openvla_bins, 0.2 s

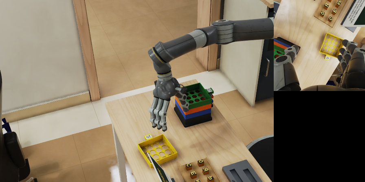R 149 105 1719, 20 89 40, -73 41 -55, 139, tips 0 -82 176, 30 80 178, 0 80 178, -30 80 178. Base. Camera 1340, -7 -77 -63

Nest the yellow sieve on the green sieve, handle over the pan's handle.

119 157 128 126 164 137 232 128 128 128 128 128 128 128 128 128 128 128 128 128 128 128
